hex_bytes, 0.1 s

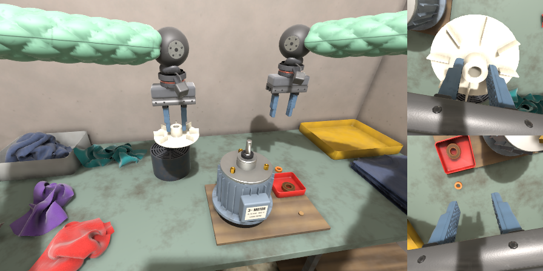R 252 261 598, 0 100 0, -99 0 -14, 46. L -79 264 507, 0 100 0, -99 0 -14, 33. Camera 567, 0 50 86, 100 0 0

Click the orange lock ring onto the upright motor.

76A73A8B080080080095C8516F57B8800800800FFF
